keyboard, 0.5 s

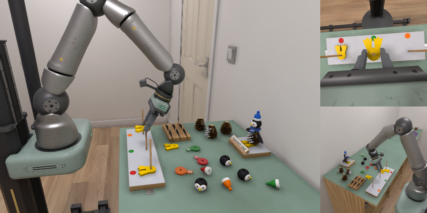R -52 358 742, -47 88 -9, -18 0 98, 33. Base. Camera 485, 0 35 94, 100 0 0

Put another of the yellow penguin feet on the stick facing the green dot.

> f74 x10
